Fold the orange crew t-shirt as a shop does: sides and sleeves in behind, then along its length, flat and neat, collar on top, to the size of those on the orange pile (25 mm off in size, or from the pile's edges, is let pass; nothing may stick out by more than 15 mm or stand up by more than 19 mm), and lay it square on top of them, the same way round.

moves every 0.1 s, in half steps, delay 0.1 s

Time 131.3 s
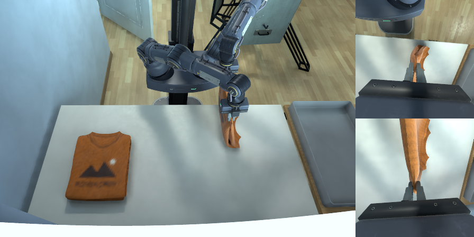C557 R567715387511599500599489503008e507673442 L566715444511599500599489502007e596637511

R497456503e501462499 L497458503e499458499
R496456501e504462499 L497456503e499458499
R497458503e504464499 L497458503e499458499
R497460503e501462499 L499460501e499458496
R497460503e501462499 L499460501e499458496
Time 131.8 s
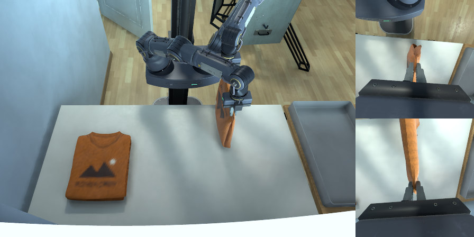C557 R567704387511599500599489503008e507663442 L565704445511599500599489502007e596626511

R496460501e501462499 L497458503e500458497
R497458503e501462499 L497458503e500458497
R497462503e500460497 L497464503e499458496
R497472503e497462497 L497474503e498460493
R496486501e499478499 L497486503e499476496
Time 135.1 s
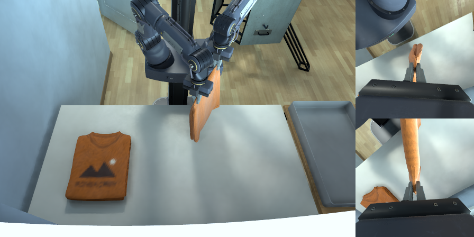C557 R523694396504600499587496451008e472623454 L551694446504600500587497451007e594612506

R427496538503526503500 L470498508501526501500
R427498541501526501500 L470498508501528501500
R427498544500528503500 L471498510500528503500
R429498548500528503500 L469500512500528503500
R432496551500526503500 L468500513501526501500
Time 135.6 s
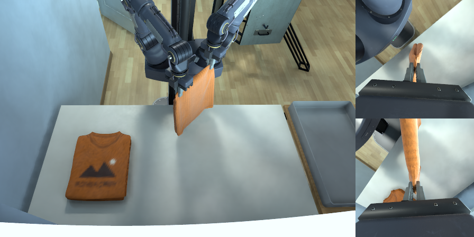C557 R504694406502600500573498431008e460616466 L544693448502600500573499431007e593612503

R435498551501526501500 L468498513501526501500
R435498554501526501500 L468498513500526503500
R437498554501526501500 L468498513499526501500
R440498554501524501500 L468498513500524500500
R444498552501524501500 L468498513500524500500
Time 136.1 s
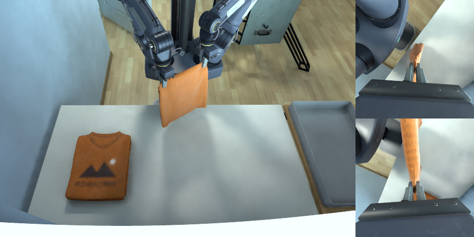C557 R487694419501600500555499416008e449612482 L535693451501600500555500416007e591611500

R447498555501524501500 L469500515500522503500
R450498555501522501500 L471500516500522503500
R453498552500520503500 L472498515500520500500
R459498549499518501500 L472498515500520500500
R463498547500518500500 L472498515500518500500
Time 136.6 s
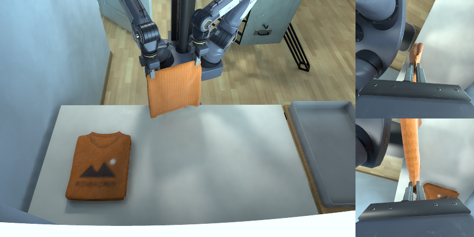C557 R474694432500600500537500407008e439612497 L527693454500600500538500407007e589611496

R466498545500516500500 L475498515499516501500
R468498542501516501500 L479498513499516501500
R472498537501514501500 L482500513500514500500
R479498530500510500500 L485500510500510500500
R488498519500506500500 L490500507500506500500
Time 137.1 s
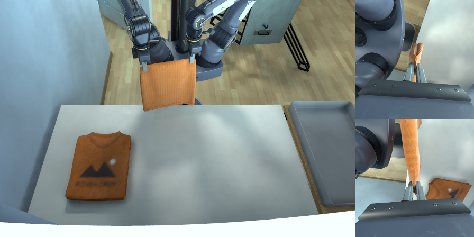C557 R466694442500600500525500403008e433614509 L521694457500600500524500403007e586611494

hold
L501498501
hold
hold
hold
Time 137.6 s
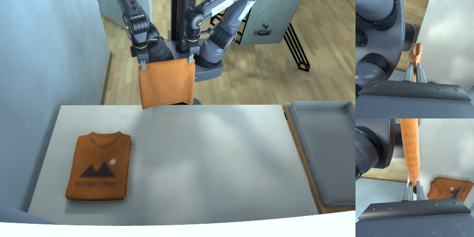C557 R465694444500600500523500403008e432615512 L520694457500600500523500403007e585611493

hold
R503498503
hold
hold
R501500501
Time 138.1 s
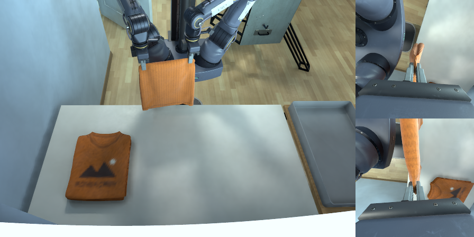C557 R465693444500600500523500403008e432615512 L520694457500600500523500403007e585611493

hold
hold
hold
hold
hold
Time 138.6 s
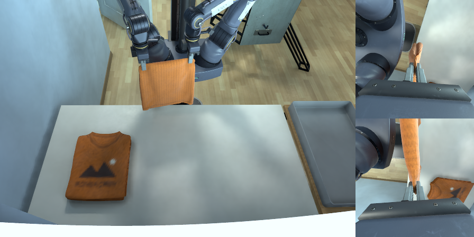C557 R465694444500600500523500403008e432615512 L520694457500600500523500403007e585611493

hold
hold
hold
hold
B502497499
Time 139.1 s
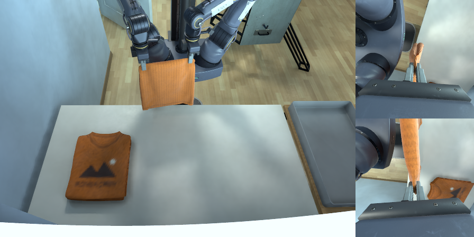C557 R465694444500600500523500403008e432615512 L520694457500600500523500403007e585611493

B507489495
B513479491
B520469487
B525462483
B530453479
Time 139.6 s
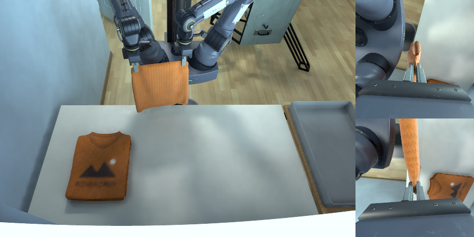C557 R454693439499600500520500402008e425615509 L510693451500600500520500402007e578611486

B533448477
B536444475
B537442474
B536442475
B535444476
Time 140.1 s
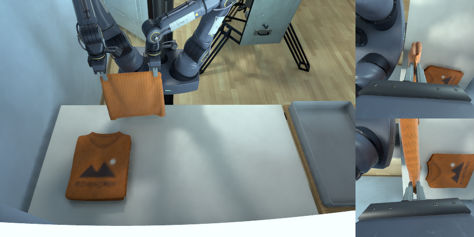C557 R419694425500600500512500401008e398615498 L476694432500600500512500401007e548611463

B533447477
B529454480
B526460482
B520470486
B514478490
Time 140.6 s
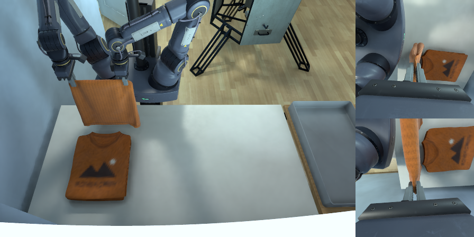C557 R388694416500600500504500400008e371615490 L445694419500600500504500400007e518611443

B507489495
hold
hold
hold
hold
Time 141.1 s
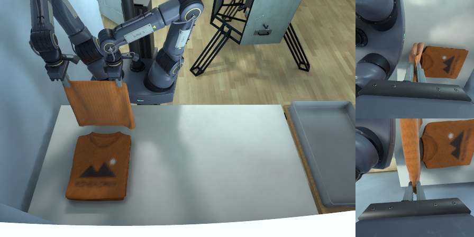C557 R384693416500600500503500400008e365615489 L441693417500600500503500400007e512611439

hold
hold
hold
hold
hold
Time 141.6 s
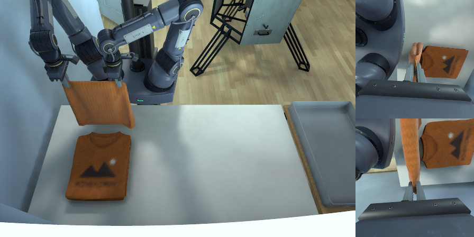C557 R383694415500600500503500400008e365615489 L440694417500600500503500400007e511611439

hold
hold
hold
hold
hold
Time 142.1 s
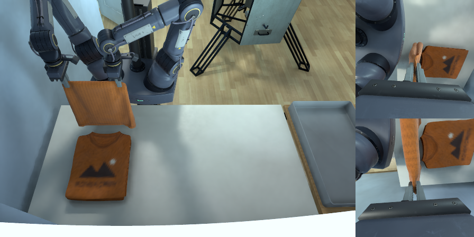C557 R383694415500600500503500400008e365615489 L440694417500600500503500400007e511611439

hold
hold
hold
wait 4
R496506496 L496508496
R490514487 L490516487
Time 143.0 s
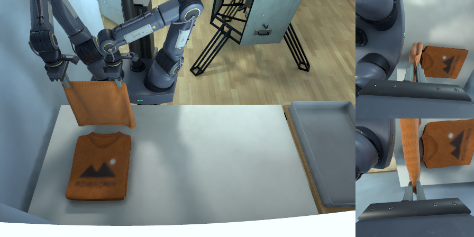C557 R383694415500600500503500400008e365615489 L440694417500600500503500400007e511611439

R487520479 L487520479
R490518476 L487518476
R492516473 L492516473
R495512470 L498512470
R501510465 L501510465
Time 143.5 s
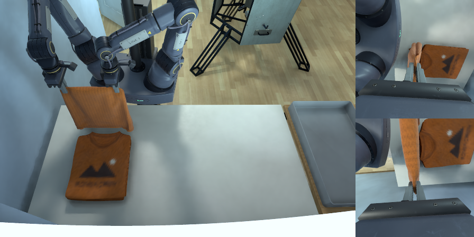C557 R381698410500600500503500400008e367613482 L437698412500600500503500400007e507611434

R502506460 L501508462
R503504456 L502506458
R502504452 L505504452
R502506452 L505506449
R502506452 L502506449
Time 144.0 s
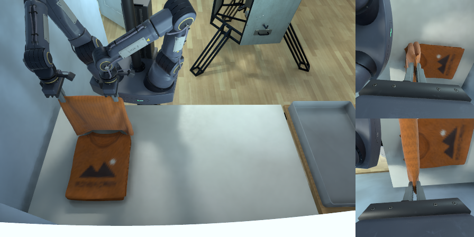C557 R381700399500600500503500400008e369612470 L437701400500600500503500400007e504613429

R502508449 L502508449
R503510448 L502508449
R503510448 L502510449
R503510448 L503512448
R502512449 L503514448
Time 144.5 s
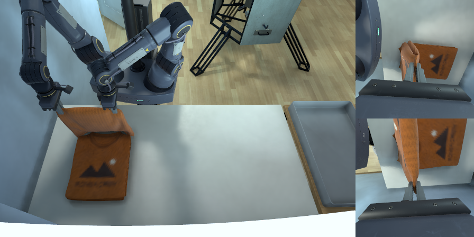C557 R381703385500600500503500400008e372613456 L438703386500600501503501400007e501616422

R502514449 L502514449
R503514450 L503514450
R502516452 L503516453
R502518455 L502520455
R502522458 L502522458
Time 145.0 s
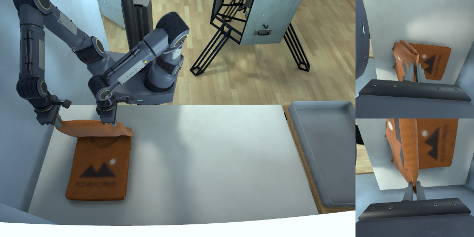C557 R382707371500600500503500400008e375616442 L438707373500600501503501400007e498619414

R502524460 L502524460
R502526463 L502526463
R502526466 L501528465
R501528467 L501528467
R502528469 L502528469
